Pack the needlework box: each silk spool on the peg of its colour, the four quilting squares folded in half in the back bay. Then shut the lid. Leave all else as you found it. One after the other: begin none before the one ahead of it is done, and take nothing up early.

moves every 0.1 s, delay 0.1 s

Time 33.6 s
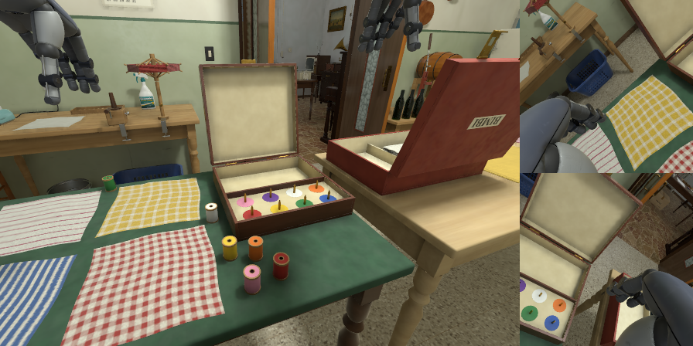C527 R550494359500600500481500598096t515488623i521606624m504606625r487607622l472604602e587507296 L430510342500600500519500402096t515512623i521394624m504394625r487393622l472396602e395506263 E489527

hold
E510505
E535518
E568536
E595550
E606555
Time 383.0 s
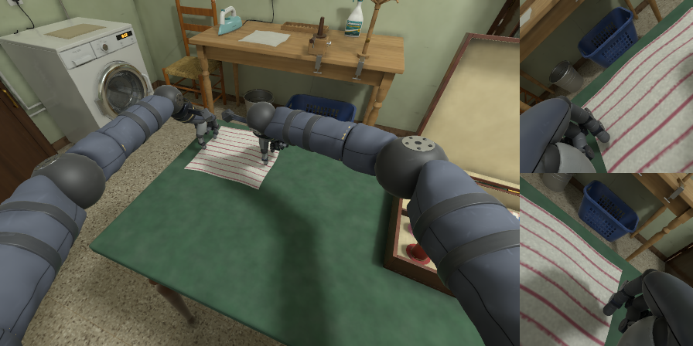C546 R506623392500600499538501592030t515516624i516578625m507544574r490540566l479539560e555561314 L456623411501600501454501411029t515484625i515422626m506456574r490460566l479461559e423569314 E502545

R500508500 L500508500
R501506500 L500505500
L500505500
Ri499500501 Lt500501500i499501500
hold
hold
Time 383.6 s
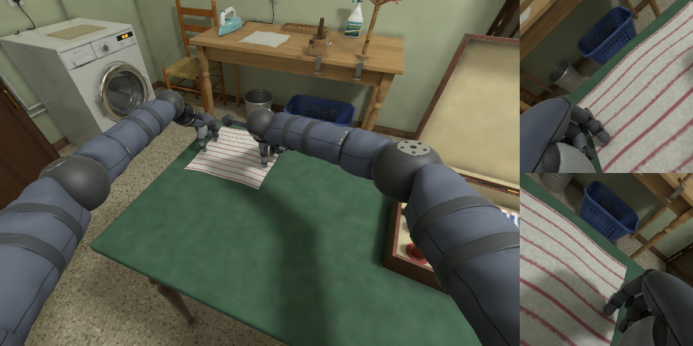C545 R506624393500600500538500593030t515516624i515578626m507544574r490540566l479539560e554562314 L456624412501600500454501411030t515484624i515422626m506456574r490460566l479461559e424570315 E502545

Rt500504500i500496500 Lt500496500i500505500
Rt500512500i500488500 Lt500488500i500513500
Ri500488500
Rt500510500i500487499 Lt501488500i501508500
Rt501509498i502486497m500500499r500500499l500500499 L499506500t501495500i501507499
Rt501519494i503477493m500500497r500500497l500500497 Lt501495499
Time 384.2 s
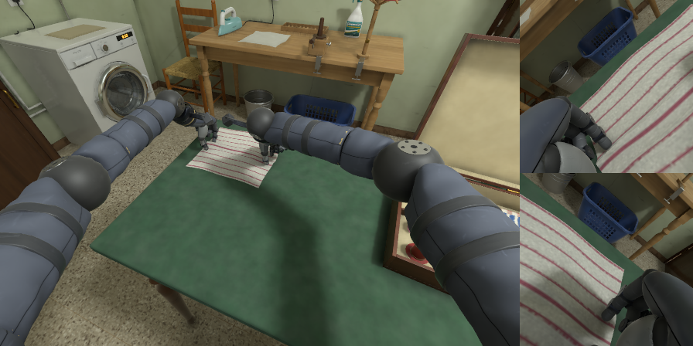C545 R506624393500600500538500592013t515528624i515568626m507544574r490540566l479539560e554562314 L456624412501600501454501411015t514474625i515431626m506456574r490460566l479461559e424570315 E502545

Rt502526490i504473489 Lt501493498i501508498
Ri503482492m500500497r500500497l501500497 Lt501484495i502516495m500500497r500500497l500500498
Rt502515494i503486494m500500497r500500497l501501497 Lt503474491i504524491
Rt501513496i502488496m500500497r500500497 Lt503477491i504520491m500500497r500500497l501500497
Rt501510497i501490497m500500497r500500497l500500498 Lt502486495i502512495m500500497r500500497
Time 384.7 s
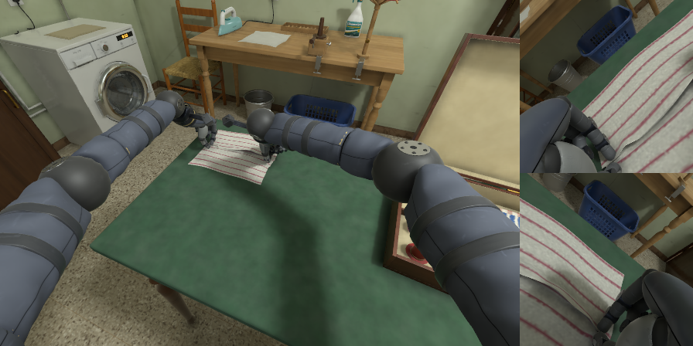C546 R506625393500600499538501592000t516540621i518554622m507544569r490540561l479539555e554562314 L456625412500600500454500411000t516462621i518448622m506456571r490460564l478461557e424570315 E502545

Rt500506498i500494498m500500497r500500497l500500498 Lt502490497i502509497m500500497r500500497l501499498
Rt500504500i500496500m500500497l500500498 Lt501494499i501505499m500500497r500500497l500499498
Rt500501500i500499500m500500497r500501498l500501498 Lt500497500i499502500m500500497r500500497l500500498
Rt500500501i500501501 Lt500498500i499500500m500500497r500499497l500500498
Rt500500501m499500500r499502500l500501500 Lt500500501i500499501m500500497l500499498
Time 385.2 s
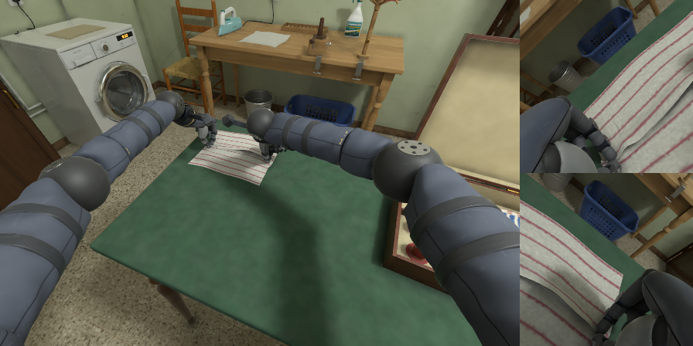C545 R506624393500600499538501592000t515538623i517553623m507544565r490540558l479540552e554562314 L456625412501600501454501411000t515462622i517448623m506456567r490460559l479460554e424570315 E502545

Rt500499501i500503501m500500502r499501502l500500502 Lt500501501i500498501m500500499r500498499l500499499
Rt500498501i499503501m500500503r500500503l500500503 Lt500502501i499497502m500500501r500499501l500500501
Rm500500504r500500503 Lm500500503r500500502l501501502
Rm500500504r500500503l501499502 Lm500500504r500500503l501501503
Rt500497501i500502501l501499502 Lr500500503
